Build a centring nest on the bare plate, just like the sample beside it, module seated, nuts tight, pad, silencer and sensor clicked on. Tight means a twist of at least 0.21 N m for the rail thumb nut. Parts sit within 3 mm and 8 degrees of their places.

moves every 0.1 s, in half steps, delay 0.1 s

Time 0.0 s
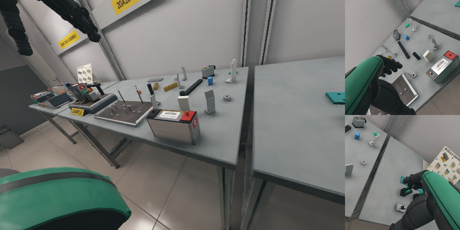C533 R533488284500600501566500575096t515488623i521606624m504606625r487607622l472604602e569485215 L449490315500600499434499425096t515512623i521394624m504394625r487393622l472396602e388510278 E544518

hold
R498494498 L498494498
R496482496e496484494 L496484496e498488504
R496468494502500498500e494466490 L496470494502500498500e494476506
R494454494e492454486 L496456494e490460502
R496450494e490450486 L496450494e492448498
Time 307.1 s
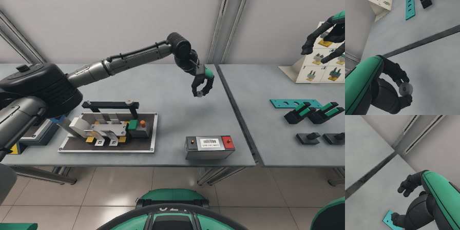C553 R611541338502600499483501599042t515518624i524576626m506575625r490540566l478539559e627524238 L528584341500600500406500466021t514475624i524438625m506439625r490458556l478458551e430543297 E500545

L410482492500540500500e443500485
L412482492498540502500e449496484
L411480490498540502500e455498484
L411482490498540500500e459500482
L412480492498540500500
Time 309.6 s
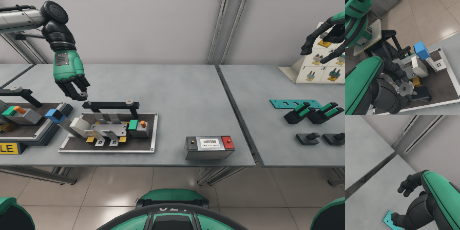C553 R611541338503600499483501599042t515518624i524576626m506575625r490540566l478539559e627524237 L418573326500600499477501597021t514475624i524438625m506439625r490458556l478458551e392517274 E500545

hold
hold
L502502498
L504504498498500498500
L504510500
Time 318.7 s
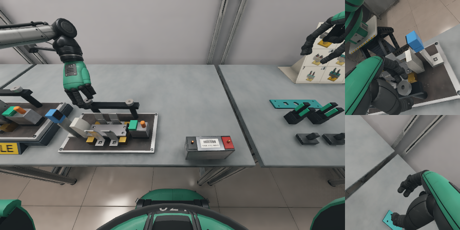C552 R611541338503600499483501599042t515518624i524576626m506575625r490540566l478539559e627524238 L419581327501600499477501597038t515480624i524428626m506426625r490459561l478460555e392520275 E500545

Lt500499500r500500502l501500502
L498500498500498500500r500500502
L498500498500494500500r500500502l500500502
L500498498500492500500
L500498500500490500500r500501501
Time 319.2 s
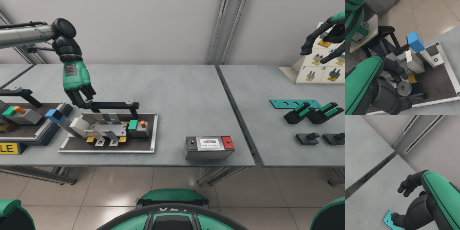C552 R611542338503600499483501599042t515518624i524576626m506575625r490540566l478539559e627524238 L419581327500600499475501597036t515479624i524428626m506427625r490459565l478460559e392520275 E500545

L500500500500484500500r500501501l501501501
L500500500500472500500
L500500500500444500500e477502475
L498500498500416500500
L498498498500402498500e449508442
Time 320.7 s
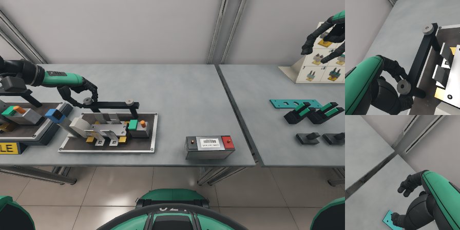C553 R611541338502600499483501599042t515518624i524576626m506575625r490540566l478539559e627524238 L419581326500600500440500420036t515479624i524428626m506427625r490460566l479461560e372534231 E500545

L502498500502404500500
L502500500502402502500
L502498502500398502500
L500498502500398502500e509460572
Re498494498 L500498502500398502500e522446587
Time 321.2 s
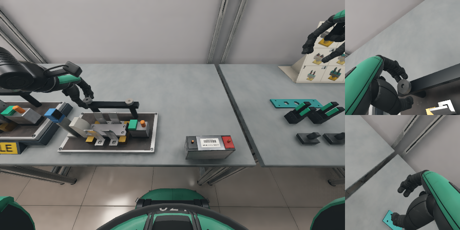C553 R611541338503600499483501599042t515518624i524576626m506575625r490540566l478539559e627524238 L419580326501600500519500402036t515479624i524428626m506427625r490460566l479461560e372533233 E500545

L500500500500398502500
L500500500498398502500
L500500500498398502500e553456598
L500498502498398502500
L500496502498398502500
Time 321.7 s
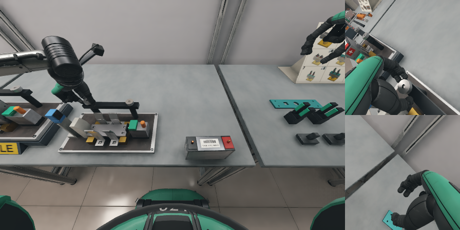C553 R611541338503600499483501599042t515518624i524576626m506575625r490540566l478539559e627524237 L419581326500600501595500468036t515479624i524428626m506427625r490460566l479461560e380521257 E500545

L502498500496398500500e555480567
L502500498496398500500e555466553
L500498500498402500500e548470542
L500498500498434500500
L500496500498474500500
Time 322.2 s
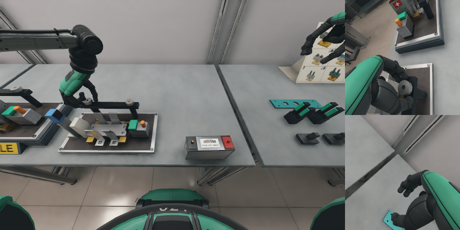C553 R611541338503600499483501599042t515518624i524576626m506575625r490540566l478539559e627524237 L419580326500600500583500556036t515479624i524428626m506427625r490460566l479461560e392514274 E500545

L498498500
L498500498500500500500
L500500498
Lt500498500i500503500m500501500
Lt500495500i500506500m500504500
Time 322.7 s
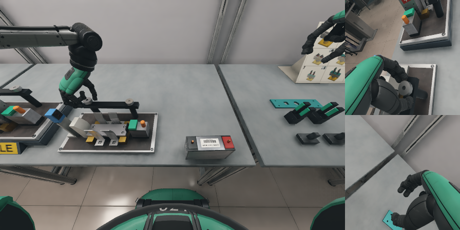C553 R611541338503600499483501599042t515518624i524576626m506575625r490540566l478539559e627524238 L419580326499600500580501560036t515479624i524428626m506427625r490460566l479461560e393514275 E500545

Lm500504500
Lt500496500i500505500m500504500
Lt500501500m500504500
Lt500501500m500504500
Lt500496499i499503499m500501500
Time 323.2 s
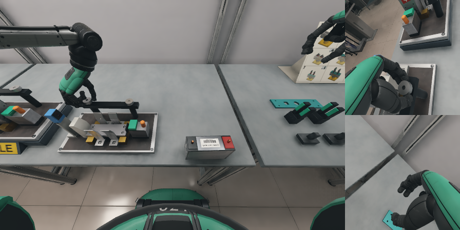C553 R611541338503600499483501599042t515518624i524576626m506575625r490540566l478539559e627524237 L419580326500600500580501560026t515476625i524435626m506433625r490460566l479461560e393514275 E500545

Lt500491498i499505498m500501499r500500498l500500498
L500500500500502500500r500500497
L500500500500536500500m500501499r500500497l501500497
L500498498500578500500r500500497e477492473
L500498498500600500500t501491498i499506499m500502499r500500497l501499497
L500498498502606500500t501489498m500503500r500500497e455502446
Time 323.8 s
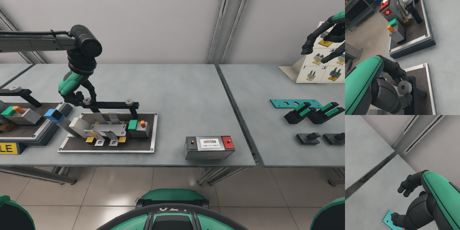C553 R611541338502600499483501599042t515518624i524576626m506575625r490540566l478539559e627524237 L419581326500600499596500526023t515473624i524436625m506435624r490460562l480461556e391514272 E500545

L500498498502608502500t500488497i499508498m500504499r500500497l500500498
L500500498502608502500t500487497i499509498r500500497l500500498
L500500498500606500500t500485496i499510497m500505498l500500498
L500498498500606500500r500499498l500499498e443570401
L500500498502606500500i498510497
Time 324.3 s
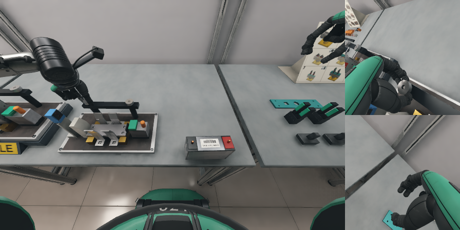C553 R611541338502600499483501599042t515518624i524576626m506575625r490540566l478539559e627524237 L419581326500600499581500441022t516472624i524436626m506435624r491460558l479461553e378520253 E500545

L500498498502606500500m499506498l500499499
L500498496502606500500r499499499l500499499
L500498496502604498500
L498498498502600498500
L498498498502598498500r500498499l500499499
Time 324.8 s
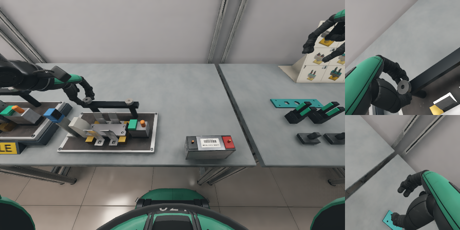C553 R611541338502600499483501599042t515518624i524576626m506575625r490540566l478539559e627524237 L419580326499600500486500401021t515471624i524436626m506434625r490459557l478459551e372535230 E500545

L498498498502598498500
L498498498500598498500
L498498498500598498500
L498498498500602500500e511458570
L500498500500606500500
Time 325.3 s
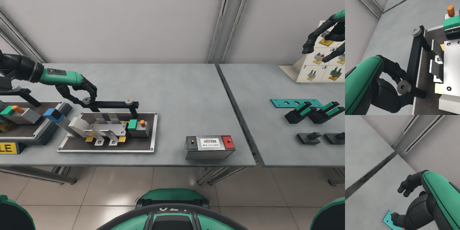C553 R611541338503600499483501599042t515518624i524576626m506575625r490540566l478539559e627524237 L419580326500600500413500451021t515471624i524436626m505434625r490457556l478458550e372532235 E500545

L500498500500606498500e533456593
L500500498500606498500
L500498500500606500500e548470592
Re502510502 L500498500500606502500t501491498i499508498m501505498
L500498500500606502500i499507498e554480576
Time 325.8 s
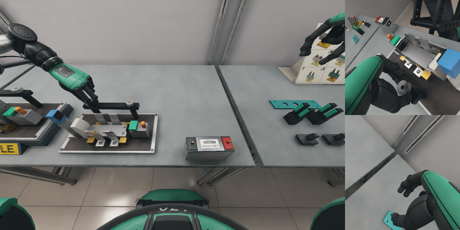C552 R611542339503600499483501599042t515518624i524576626m506575625r490540566l478539559e627524237 L419582327501600500411501547021t515472624i524436625m505435625r490457556l478458550e380523259 E500545

L500498498500606502500t501489497
L500498500500606502500t501486496i499507498m500505498e548484550
L500500500500606502500t501488497m500504498e544480540
L500500498500606502500t501486496m500505498
L500498498500590502500t502485496i498508498m499506498e523482515
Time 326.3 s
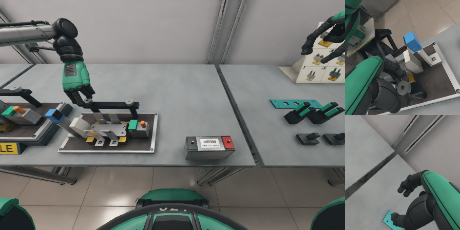C553 R611541338503600499483501599042t515518624i524576626m506575625r490540566l478539559e627524238 L418581327500600500491500600021t515472624i524437625m506435624r490457556l478458550e393518275 E500545

L500498498500548500500
L500498498500514500500i498508497
Li499508497
hold
Lt500491498i499505499m500502499
L500498498500496500500t500498500i500501500m500501500
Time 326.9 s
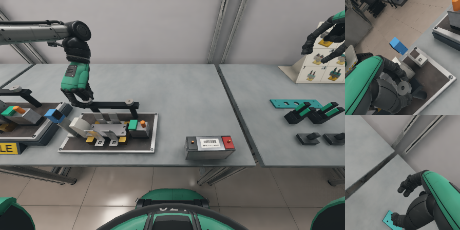C553 R611541338503600499483501599042t515518624i524576626m506575625r490540566l478539559e627524238 L418581326500600499523501597021t516473624i524437625m505436624r490457556l478458550e395516277 E500545

L500498498500494500500t500501500i500499500m500499500
L500500498500492500500t500501500i500499500m500498500
L500500500500488500500t500501500i499498500m500498500
L500500500500482500500t500502500i499497500m500497500
L500500500500464500500t500505500i500492500m500495501r500502502l500501502
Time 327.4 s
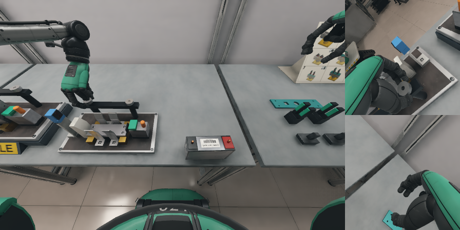C553 R611541338502600499483501599042t515518624i524576626m506575625r490540566l478539559e627524238 L418581326500600499516501599026t515475625i524435626m506434624r490457556l478458550e395516277 E500545

L500500500500432500500t500504500r500501504l500501503e483510489
L498498500500408500500t500502500m501497501r500503505l501502506
Re500500502 L498498498500398498500m501498500r500501506l501501503e462508464
L498500498500396498500r500500504l500500502
L500498498500398498500r500499503l500500502
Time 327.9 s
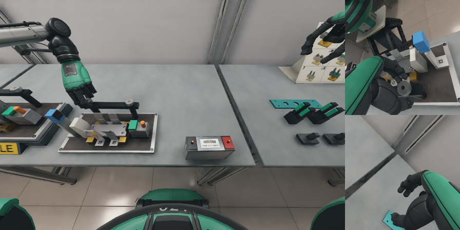C553 R611541338502600499483501599042t515518624i524576626m506575625r490540566l478539559e627524238 L418581326500600499453501588036t515479625i524428626m506429625r490460561l479460556e390519272 E500545

L500498498500398498500r500500502
L500498498500396500500r500500502
L500498498502396500500l500500502
L500498500502396498500r500500501
L500498500502396498500
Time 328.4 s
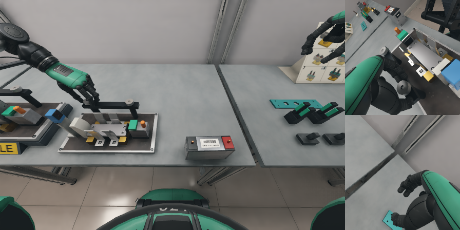C553 R611541338502600499483501599042t515518624i524576626m506575625r490540566l478539559e627524238 L418581326499600499402500521037t515479625i524428626m507428625r490459565l478460557e377524252 E500545

L502498498502396498500l501501501
L502498498502398500500
L502498500502402500500
L502498500502406500500
L502498500502406500500
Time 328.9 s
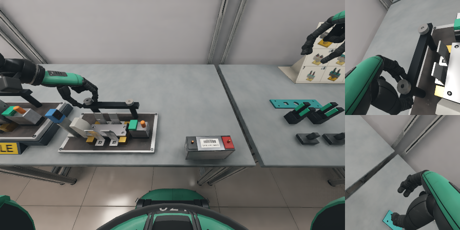C553 R611541338502600499483501599042t515518624i524576626m506575625r490540566l478539559e627524238 L419581326500600500434500425037t515479625i524428626m507428625r490460566l479461560e372534231 E500545

L502498500502406500500
L502500500500404500500
L502498502500400502500
L502498502500396502500
Re498500500 L502498502500396502500e522452589
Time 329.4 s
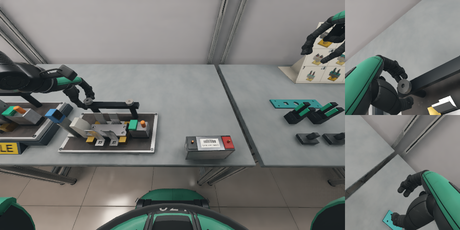C553 R611541338503600499483501599042t515518624i524576626m506575625r490540566l478539559e627524238 L419581326501600500508499400037t515479625i524428626m507428625r490460566l479461560e372533233 E500545

L502500502500396502500
L498496502500396504500e545444602
L502500498498398502500e553452598
L500498500498398502500e556460587
L500498500496396502500
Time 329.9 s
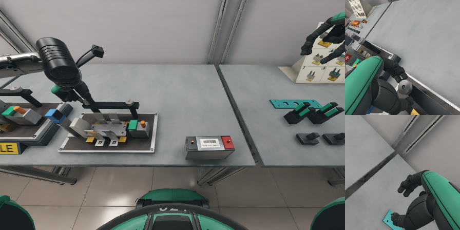C553 R611542338502600499483501599042t515518624i524576626m506575625r490540566l478539559e627525238 L419581326501600501591500459037t515479625i524428626m507428625r490460566l479461560e380521257 E500545

L500498500496396500500e553484566
L502500500498398500500e553476554
L500500500498402500500e544478540
L500496500498436500500
L500498500498476500500
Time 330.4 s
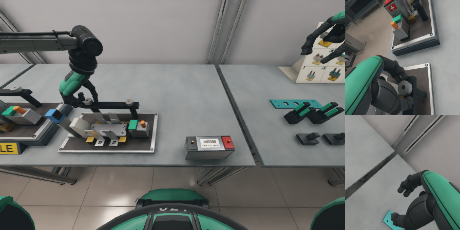C553 R611541338503600499483501599042t515518624i524576626m506575625r490540566l478539559e627525238 L419581326500600500590500543037t515479625i524428626m507428625r490460566l479461560e392515274 E500545

hold
hold
Lt500497500i500503500m500502500
Lt500494500i500506500m500505500
hold
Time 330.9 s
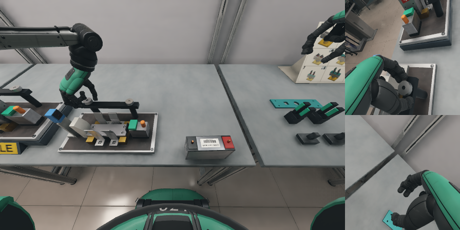C553 R611541338502600499483501599042t515518624i524576626m506575625r490540566l478539559e627525238 L419581326500600499580500560036t515479625i524428626m507428625r490460566l479461560e393515275 E500545

Lt500495500i500506500m500505500
Lt500499500i500501500m499500500
Lt500494498i500502499m500501499r500500499l500500499
Lt501488497i499504499m500503499r500500497l500500497
Lt500492498i500503499m500502499
L500498498500506500500t500492498i500504499m500503499r500500497l501500497
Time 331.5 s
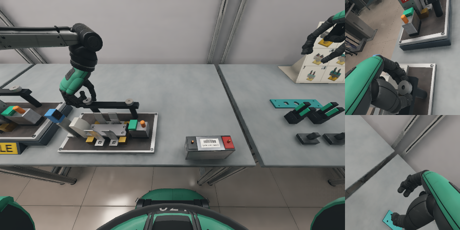C553 R611541338502600499483501599042t515518624i524576626m506575625r490540566l478539559e627525238 L419581326500600499580500560024t515473624i524435625m506434624r490460565l479461558e393515275 E500545

L498498498500540500500t501490498i500505499r500500497l501499498
L498498498502580500500t501489497m500504499l501499498
L500498498502602502500t500487497i499506499m500504499r500500497l500500498e462494456
L500498498502606502500t500485496i499506498m500505499l500500498
L498498498500606502500t500484495i498507497m500505498r500500497l500500498e447512432
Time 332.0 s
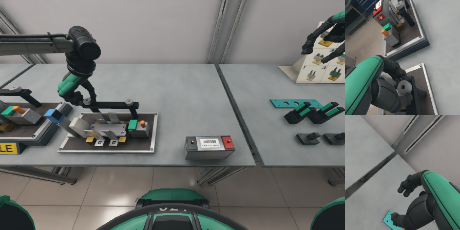C553 R611541338502600499483501599042t515518624i524576626m506575625r490540566l478539559e627525238 L419581326500600500599500514022t516473624i524436625m506435624r491460560l479460555e388514269 E500545

L500500498500606500500m500506498l500499498
L500500498502606500500i499507498r499499498
L500498498502608500500l500499499e443572399
L498498498502608500500
L498498498502606500500t499486496r500499499l500499499
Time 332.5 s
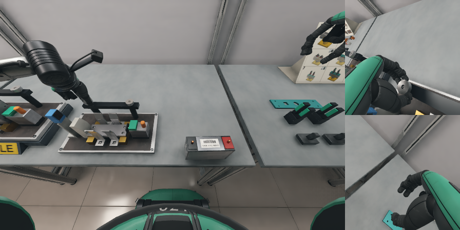C553 R611541338502600499483501599042t515518624i524576626m506575625r490540566l478539559e627525238 L419581326500600500566500425021t516471624i524435625m506435625r490459557l479459552e375524247 E500545

L500498498502604500500
L500498498502604500500
L498498498502602498500r500498499
L498498500502598498500
L498498500502596498500
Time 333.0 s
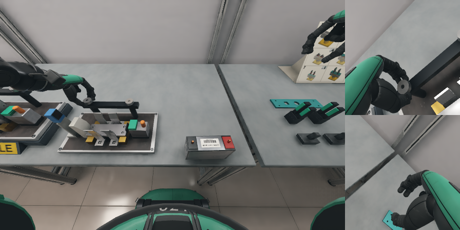C553 R611541338502600499483501599042t515518624i524576626m506575625r490540566l478539559e627525238 L419581326499600500475500403021t515471624i524435625m507434625r490458556l478458551e372535228 E500545

L500498500500598498500
L500498500500600498500
L500498500500602498500e513462571
L500498500500604500500
L500498498500606500500t501486496m499508497e532458591
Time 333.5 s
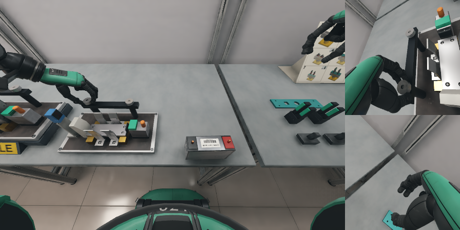C553 R611541338502600499483501599042t515518624i524576626m506575625r490540566l478539559e627525238 L419581326500600500408500462021t515471624i524435625m507434625r490457556l478458551e373530239 E500545

L500498498500608500500
L500498500502608500500e548472592
L500498500500606500500t501491498i499505499m500505498
L500498500500606502500t501489498m501506498e554482574
L500498498500606502500t501487496i499506498
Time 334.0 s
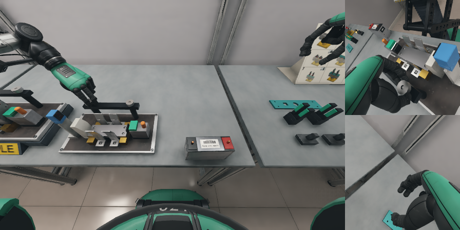C552 R611542339503600499483501599042t515518624i524576626m506575625r490540566l478539559e627525238 L419582327501600500413501549021t515471624i524436625m505435625r490457556l478458551e383523264 E500545

L500498498502606502500t501484495i499507498m500507497e546482550
L500498498502606502500i499506498
L500498498502606504500e535478526
L500498498500586504500
L500498498500544502500
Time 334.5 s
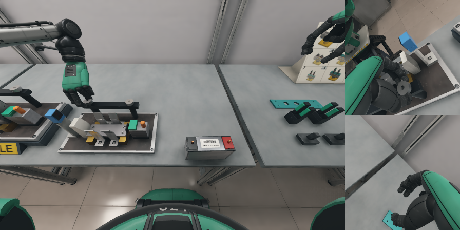C553 R611541338503600499483501599042t515518624i524576626m506575625r490540566l478539559e627525238 L419581327501600500503500600021t515472624i524437625m506436624r490457556l478458551e394517276 E500545

L500498498
hold
hold
Lt500491498i499503499m500503499
L500498498502494502500t500499500i500501500m500501500
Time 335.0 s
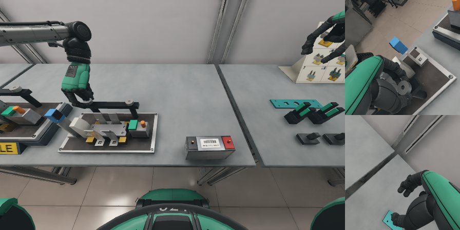C553 R611541338502600499483501599042t515518624i524576626m506575625r490540566l478539559e627525238 L419581327500600499522501597021t516472624i524436625m506436624r490457556l478458551e395517277 E500545

L500498498502490500500t500501500i500499500m500499500
L500498498500488500500t500501500i500498500m500498500
L498498500500484500500t500501500i500498500m500498500
L498500500500472500500t500502500i500497500m500497500
L498500500502442500500t500504499i500495500m500496500r500501502l500501501e486506491
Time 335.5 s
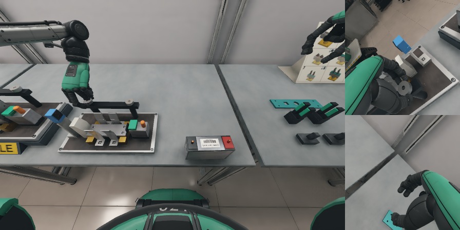C553 R611541338502600499483501599042t515518624i524576626m506575625r490540566l478539559e627525238 L419581327500600499511501599026t516475624i524434625m506433624r490457556l478458551e395517277 E500545

L500500500500414500500t499504500m500496501r500502506l501502505
Re500500502 L498498498500400500500t499502500i500496500m500497501r500502504l500501504e466508470
L498500498500396500500r500503504l500501503
L498498498500396498500m500499500r500502504l500500502
L500498498500396498500
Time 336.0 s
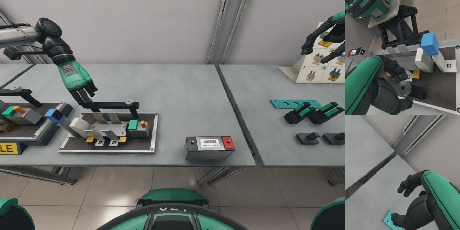C553 R611541338502600499483501599042t515518624i524576626m506575625r490540566l478539559e627525238 L419581326500600499441500581035t515479624i524428625m506429625r490459561l478460555e388520271 E500545

L500498500502396498500l500500502
L500498498502396498500r500500502
L498498498500396498500l500500502
L500498498500396498500r500499501
L500500500502396500500r500499501l501501502
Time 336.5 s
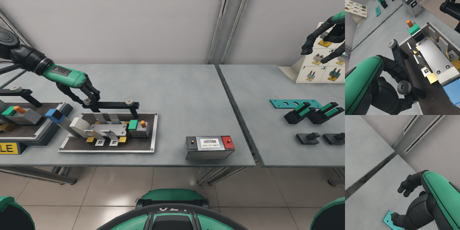C553 R611541338502600499483501599042t515518624i524576626m506575625r490540566l478539559e627525238 L418581326500600499401500488036t515479624i524428625m506428625r490461565l478460558e376526249 E500545

L502498500502398500500
L502498500502400500500
L502498500502404500500
L502498500502406500500
L502498500502406500500
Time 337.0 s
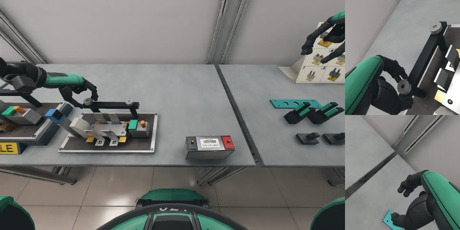C553 R611541338502600499483501599042t515518624i524576626m506575625r490540566l478539559e627525238 L419581326500600499450500413036t515479624i524428625m506428625r490460566l479461560e372534230 E500545

L502498500502404500500
L502498500500400500500
L502498502500396502500
Re498500500 L502498502500396502500e518456585
L502498502500396502500
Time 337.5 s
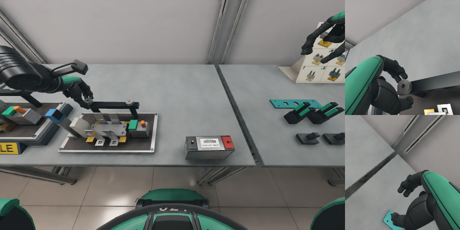C553 R611541338502600499483501599042t515518624i524576626m506575625r490540566l478539559e627525238 L419581326501600500540499408036t515479624i524428625m506428625r490460566l479461560e372532236 E500545

L498496502500396504500e541446600
Re498498498 L500502500498398502500
L500498502500396502500e556460591
L502498500498396502500
L500498500498396502500e553486570
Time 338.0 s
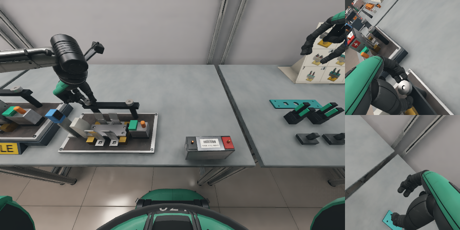C553 R611541338502600499483501599042t515518624i524576626m506575625r490540566l478539559e627525238 L419581327500600501598500481036t515479624i524428625m506428625r490460566l479461560e382520261 E500545

L500498500498398500500e553476556
L500500500498398500500e548472544
Re500496496 L500498500498424500500e537478526
L500496500498466500500
L500498500
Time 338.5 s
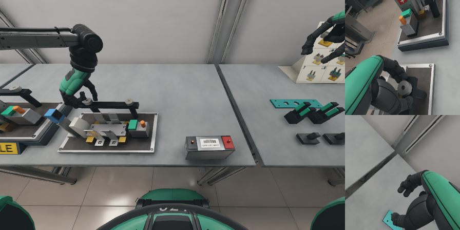C553 R611541338503600499483501599042t515518624i524576626m506575625r490540566l478539559e627524238 L418581326499600500582500557036t515479624i524428625m506428625r490460566l479461560e393514274 E500545

hold
Li500499500
Lt500495500i500504500m500505500
hold
Lm500505500
Lt500496500i500504500m500504500
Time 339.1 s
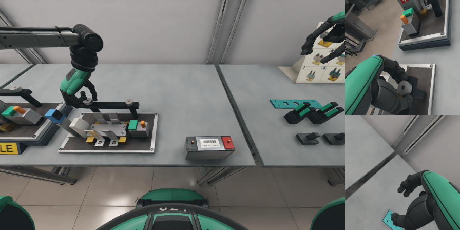C553 R611541338502600499483501599042t515518624i524576626m506575625r490540566l478539559e627524238 L419581327500600499580501560029t515475624i524431625m506432625r490460566l479461560e394514275 E500545

Lt500501500
Li500504500
L500500498500528500500t500495499i499500500m500502499
L500500498502570500500t501488497i499502499m500505498r500500497l500500498
L500498500502596500500t501482495i499505498m500507497l501500497e466496462
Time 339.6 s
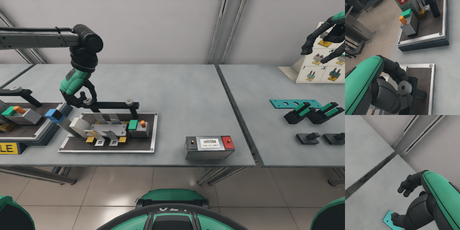C553 R611541338502600499483501599042t515518624i524576626m506575625r490540566l478539559e627524237 L419581327500600499585501553025t515475624i524435625m506435625r490460566l479461560e393514274 E500545

L500498498500604502500i499506498m500507497r500500497
L498498498502606502500r500500497l501499497e449510436
L500498498502608500500t499484496m500508497r500500497
L500498498500608500500r500500497l500500498e438550411
L500498498502606500500r500500497l500500498
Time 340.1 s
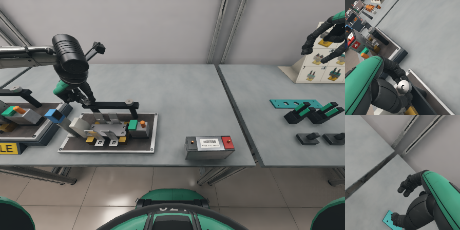C553 R611541338502600499483501599042t515518624i524576626m506575625r490540566l478539559e627524237 L419581327500600500596500471022t517472624i523435624m506436625r490460562l479461556e381516259 E500545

L498498498502606500500
L498496498502606500500t498485496i500507499r500499497l500499498
L498496498502604500500
L498498500502600500500
L498498500502598498500i499507498r499499499l500499499
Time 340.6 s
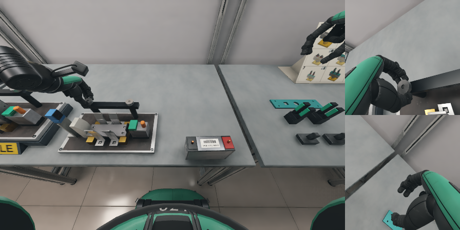C553 R611541338502600499483501599042t515518624i524576626m506575625r490540566l478539559e627524238 L419581326499600499518499402022t516471624i524434625m506435625r491459557l479460552e372533233 E500545

L498498500502596498500
L498498500502596498500
L498498500502598498500r500498499l500499499
L498498500500598498500
L498498500500600498500
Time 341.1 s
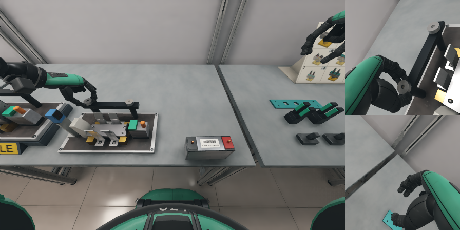C553 R611541338502600499483501599042t515518624i524576626m506575625r490540566l478539559e627524238 L419581326499600500434500425022t515471624i524435625m506435625r490458556l478458551e372534231 E500545

L500498500500604498500
Re498500500 L500498500500606498500e530456591
L500496500500606500500
L500496500500606500500
L500498500500606500500
